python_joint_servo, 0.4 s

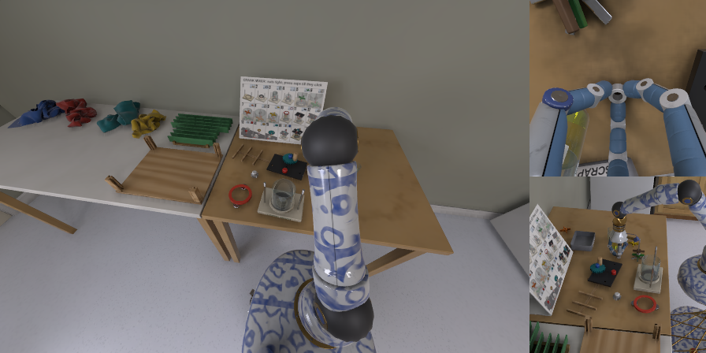R joints -25 36 -40 98 27 56 -66, 537 -29 14, 0 0 -100, 75 66 0, 14, tips 0 -15 146, 13 7 146, -13 8 146. Torso joints 405. Base. Camera 16 159 624, 63 7 -77, 11 -99 0
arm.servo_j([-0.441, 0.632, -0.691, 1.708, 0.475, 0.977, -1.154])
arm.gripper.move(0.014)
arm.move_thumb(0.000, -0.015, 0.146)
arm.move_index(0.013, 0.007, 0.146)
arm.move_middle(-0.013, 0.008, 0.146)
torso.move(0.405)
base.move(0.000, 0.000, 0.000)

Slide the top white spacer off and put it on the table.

arm.servo_j([-0.447, 0.635, -0.699, 1.711, 0.484, 0.974, -1.162])
arm.gripper.move(0.017)
arm.move_thumb(0.000, -0.018, 0.146)
arm.move_index(0.015, 0.008, 0.146)
arm.move_middle(-0.015, 0.009, 0.146)
